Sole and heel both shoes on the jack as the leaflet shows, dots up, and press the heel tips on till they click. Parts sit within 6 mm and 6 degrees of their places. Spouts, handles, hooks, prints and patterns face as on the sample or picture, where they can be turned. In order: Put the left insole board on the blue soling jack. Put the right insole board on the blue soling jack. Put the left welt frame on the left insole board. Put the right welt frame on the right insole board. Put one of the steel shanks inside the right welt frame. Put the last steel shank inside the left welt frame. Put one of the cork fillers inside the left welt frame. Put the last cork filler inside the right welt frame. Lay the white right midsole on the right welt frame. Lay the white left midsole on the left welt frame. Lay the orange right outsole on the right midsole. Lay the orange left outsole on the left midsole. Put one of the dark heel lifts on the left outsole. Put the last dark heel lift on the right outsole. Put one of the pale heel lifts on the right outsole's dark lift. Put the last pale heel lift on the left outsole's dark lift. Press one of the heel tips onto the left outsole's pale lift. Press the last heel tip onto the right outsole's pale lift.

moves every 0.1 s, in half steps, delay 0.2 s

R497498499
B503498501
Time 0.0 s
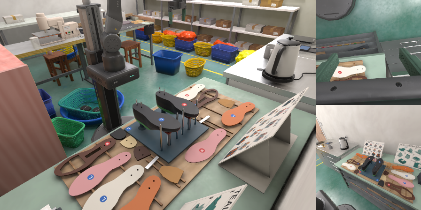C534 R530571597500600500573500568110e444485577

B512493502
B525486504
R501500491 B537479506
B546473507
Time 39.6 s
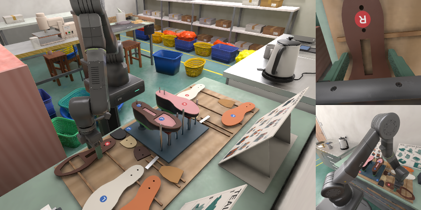C534 R429658396500600500571500430071e442517437

hold
R501498502500500500497
R501498502500500500496
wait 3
R499498503500500500497
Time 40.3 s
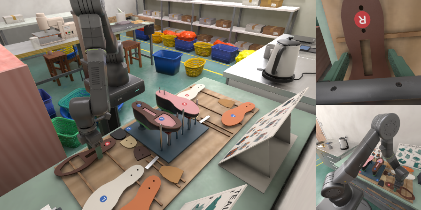C534 R429658396500600500571500430067e442517437

hold
R499498503500500500497
hold
hold
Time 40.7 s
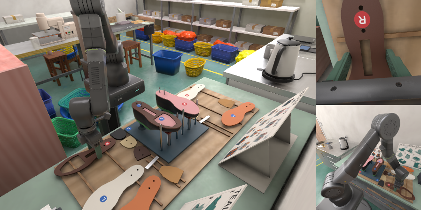C534 R429658396500600500571500430063e442517437

R501498502498500501496
R501498502498500501508
hold
hold
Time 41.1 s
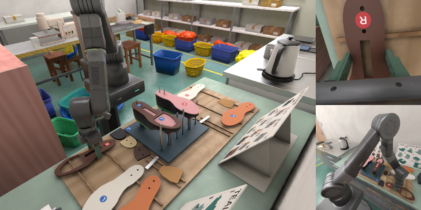C534 R429658396500600500571500430060e442517437

hold
hold
hold
hold
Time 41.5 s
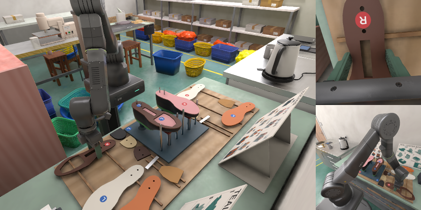C534 R429658396500600500571500430061e442517437

R501484502
R501466504
R505436507500498500500
R507410508500494500500
R516390513500490500500
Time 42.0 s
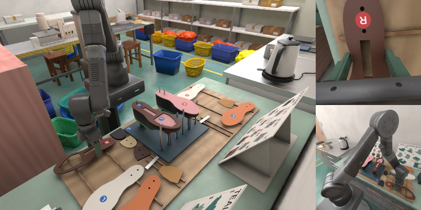C534 R430651396500600500572500430061e442512442

R527384520500486500500
R541386529502478499500
R553394537502472499500
R568408547500464500500
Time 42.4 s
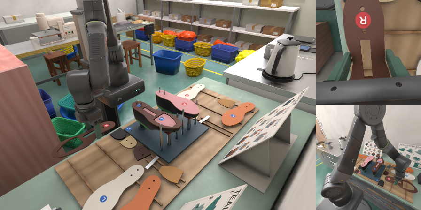C534 R435627400500600500579500439061e443498460

R579422555500458500500
R590440559500454500500
R595456562502450499500
R598470565502448499500
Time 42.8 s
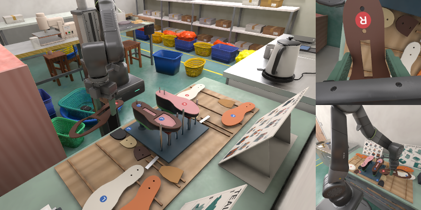C534 R452610411499600499593500465061e447489479

R600480568501446497500
R602492568499446498500
R602500568500446500500
R603508567500446500500
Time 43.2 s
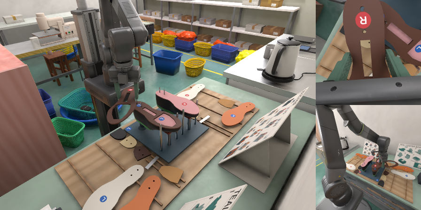C534 R473605424500600500600500503061e450486491

R603514567501446497500
R602518568501446497500
R601522566502446499500
R592524561500450500500
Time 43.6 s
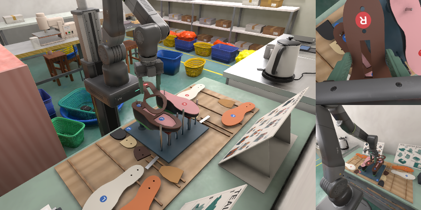C534 R494608439500600499591500542061e457486496

R583524553499458498500
R560518539501470497500
R537512524501480497500
R515506511
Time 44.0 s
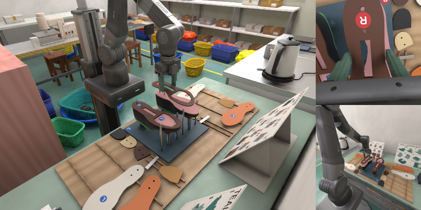C534 R512612450500600499574501568061e466488498

R503502503500498500500
hold
hold
hold
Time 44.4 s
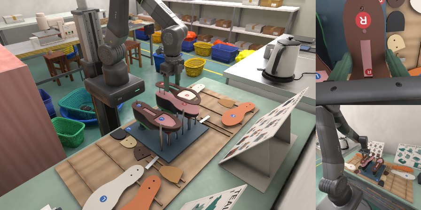C534 R514613451500600500571500571061e467489498

hold
R497500499
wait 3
R496508501500498500500
R496518501500496500500
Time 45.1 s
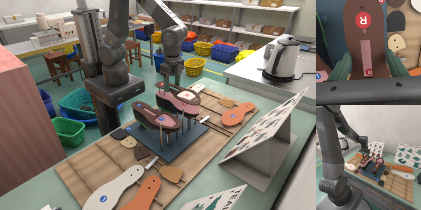C534 R514613451500600500571500571061e467489497

R496522501
R498522501
R498522501
R498522501
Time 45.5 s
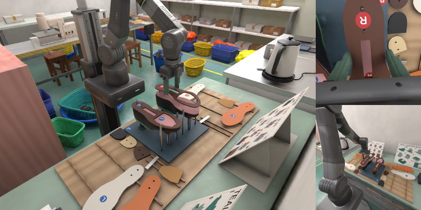C534 R513618451500600500569500572061e470490496

R498522501
R500522500
R498522501
R498520501
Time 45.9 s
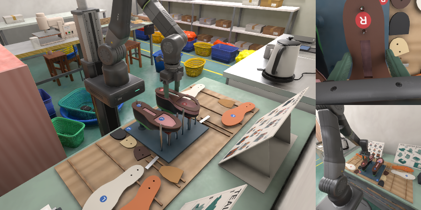C534 R513623451500600500569500572061e473492494

R498514501
R498508501
hold
hold
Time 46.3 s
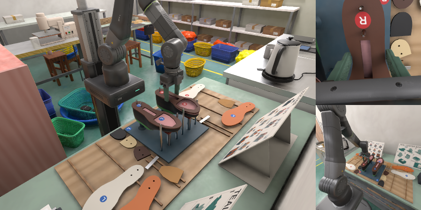C534 R513626451500600500569500572062e476493492

R498504501500500500510
R498504501500500500509
hold
R498502501
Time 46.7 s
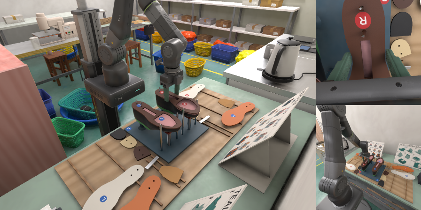C534 R513626451500600499569500572062e476493492

hold
hold
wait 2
R503484501500502500500
R506470500500508500500
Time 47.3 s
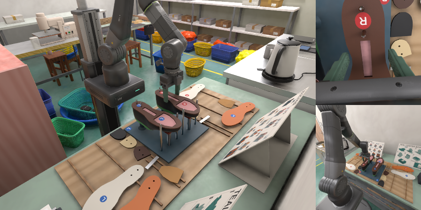C534 R513626451500600500569500572070e476493492

R519456499500524500500
R532452498500540500500
R549458498500558500500
R561470498500570500500
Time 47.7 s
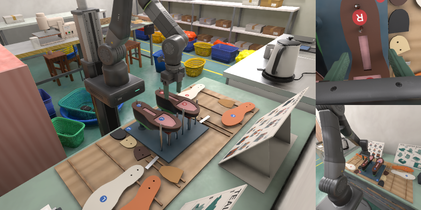C534 R516619451500600500578500563070e473491495

R565484496500574500500
R565498496499576498500
R564510494499576498500
R565520496502576499500
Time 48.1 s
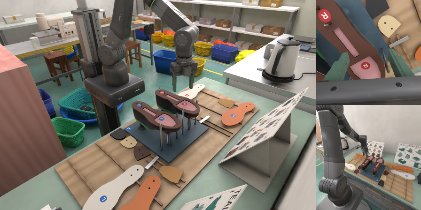C534 R529614450499600500599501517070e478494495

R563532497502574499500
R562546495499574498500
R559566496499570498500
R551582497499562498500
